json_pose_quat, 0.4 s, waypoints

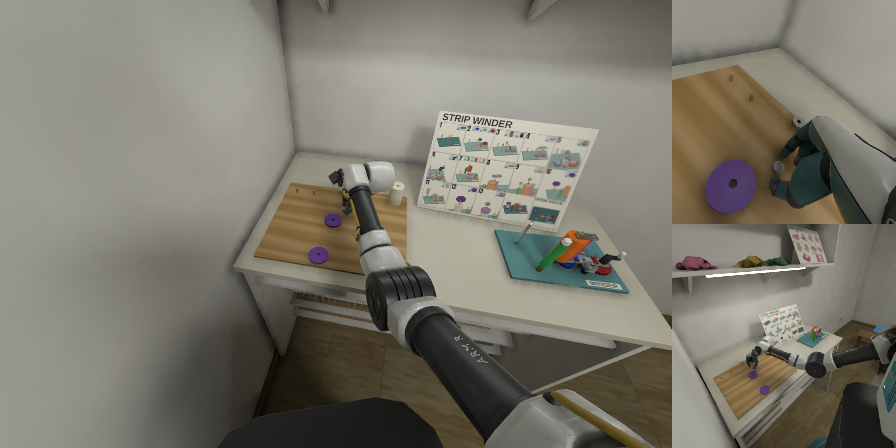R 711 -136 26, 0 21 -98, 100 0 0, 16, tips 14 25 124, 15 69 126, 7 44 74, -10 40 66, -21 39 60. Base. Head -8 43. Camera 103 -14 598, 68 -10 -72, -14 -99 1
{"arm": {"position": [0.711, -0.136, 0.026], "rotation": [0.074, -0.702, -0.704, -0.074], "gripper": 0.016, "thumb": [0.014, 0.025, 0.124], "index": [0.015, 0.069, 0.126], "middle": [0.007, 0.044, 0.074], "ring": [-0.010, 0.040, 0.066], "little": [-0.021, 0.039, 0.060]}, "base": [0.000, 0.000, 0.000], "head": [-0.141, 0.752]}

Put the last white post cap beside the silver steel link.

{"arm": {"position": [0.712, -0.137, 0.024], "rotation": [0.072, -0.703, -0.704, -0.074], "gripper": 0.011, "thumb": [0.015, 0.030, 0.124], "index": [0.016, 0.062, 0.126], "little": [-0.021, 0.039, 0.059]}}
